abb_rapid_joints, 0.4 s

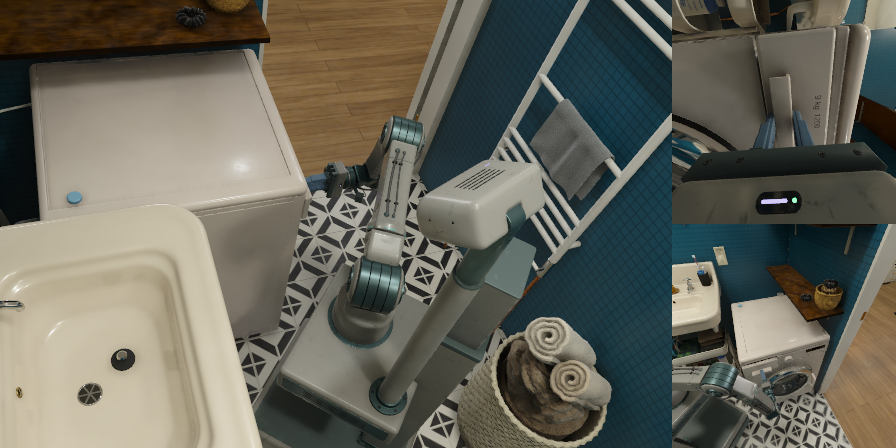R joints 74 66 4 93 63 96 -70, 388 -341 727, 71 71 0, 0 0 100, 24. Torso joints 375. Camera 20 724 2016, 14 -60 -79, -89 -43 17
MoveAbsJ [73.8,66.4,3.8,92.8,63.1,96.3,-70.1], vmax, fine, tool0;
g_MoveTo 23.6;
Set_torso [374.5];

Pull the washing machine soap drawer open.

MoveAbsJ [81.0,69.3,3.9,83.3,56.8,101.9,-65.3], vmax, fine, tool0;
g_MoveTo 0.0;
